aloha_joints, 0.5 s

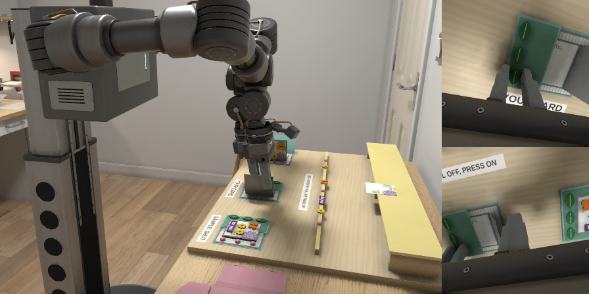R joints 98 11 -116 103 -65 -8 3, 518 -99 77, 18 -1 -98, -4 -100 0, 0. L joints 92 3 -115 106 -67 -16 10, 470 45 39, 21 -1 -98, -2 -100 0, 20. Torso joints 731. Base. Camera 603 -1050 474, -20 93 -30, 98 21 0
[1.613, 0.057, -2.009, 1.849, -1.175, -0.282, 0.178, 0.18, 1.718, 0.196, -2.024, 1.803, -1.136, -0.131, 0.053, 0.00, 0.731, 0.000, 0.000, 0.000]

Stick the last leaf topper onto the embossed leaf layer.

[1.618, 0.057, -2.005, 1.846, -1.177, -0.273, 0.175, 0.00, 1.718, 0.196, -2.024, 1.802, -1.136, -0.131, 0.053, 0.00, 0.731, 0.000, 0.000, 0.000]
